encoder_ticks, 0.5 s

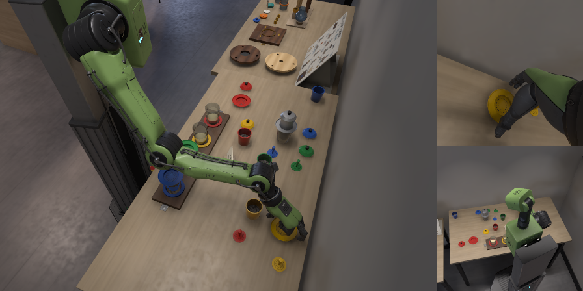R joints 26 18 65 -57 28, 617 -365 37, 2 -1 -100, 86 -51 2, 96, tips 15 -11 123, 24 104 125, 7 104 125, -10 40 66. Torso joints 785. Base. Camera 458 -772 900, -8 63 -77, 99 13 0
2339,2257,2788,1399,2361,96,15,-11,123,24,104,125,7,104,125,-10,40,66,785,0,0,2048

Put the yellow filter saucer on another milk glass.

2343,2252,2737,1449,2352,87,15,-4,125,24,98,126,7,100,125,-10,40,64,785,0,0,2048
